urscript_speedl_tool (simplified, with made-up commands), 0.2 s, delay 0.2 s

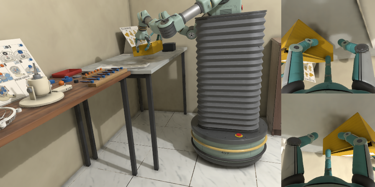R 101 161 1916, -42 89 -16, -25 -29 -92, 61, tips 0 -39 146, 33 19 147, -33 19 146. L -18 163 1633, -18 89 41, -48 29 -83, 61, tips 0 38 147, 33 -19 147, -33 -19 147. Base. Camera 1029, -3 30 95, 100 10 0

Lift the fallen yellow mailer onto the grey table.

right: speedl(in_tool([0.001, -0.001, -0.002, 0.00, 0.00, 0.00]), a=5)
right: rq_move(121)
right: set_thumb([0.000, 0.000, 0.000])
right: set_index([0.005, 0.007, 0.001])
right: set_middle([0.000, 0.000, 0.000])
left: speedl(in_tool([0.001, -0.002, -0.001, 0.00, 0.00, 0.00]), a=5)
left: rq_move(124)
left: set_thumb([0.000, 0.000, 0.000])
left: set_index([0.000, 0.000, 0.000])
left: set_middle([0.000, 0.000, 0.000])
set_base([0.003, -0.001, 0.00])
